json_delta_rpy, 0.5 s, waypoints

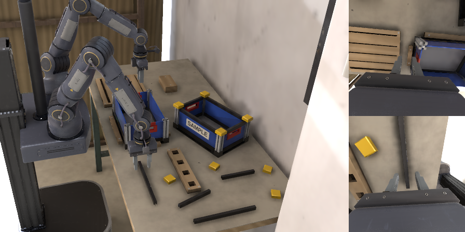R 334 -408 16, 0 0 -100, -100 1 0, 45. L 461 98 147, 0 0 -100, -1 -100 0, 26. Base. Camera 6 -1636 1086, 29 79 -54, 95 -32 4

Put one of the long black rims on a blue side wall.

{"right": {"position": {"x": 0.0, "y": 0.0, "z": -22.0}, "rotation": {"roll": 0.4, "pitch": 0.1, "yaw": 0.5}}, "left": {"position": {"x": 0.3, "y": -1.0, "z": 0.0}, "rotation": {"roll": 0.0, "pitch": -0.1, "yaw": 0.0}}, "base": {"forward": -0.1, "left": -0.1, "turn_left": 0.0}}
